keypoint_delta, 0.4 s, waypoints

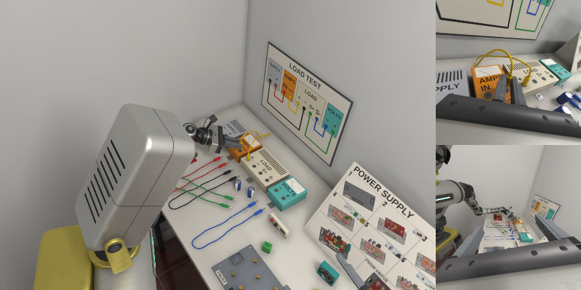R 193 691 306, -36 7 93, 84 -40 36, 110. L 84 1026 997, 95 32 3, 3 0 -100, 10. Base. Camera 1961, 0 72 69, 100 0 0

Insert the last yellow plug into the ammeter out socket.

L501521499497504510498504489 B500500500
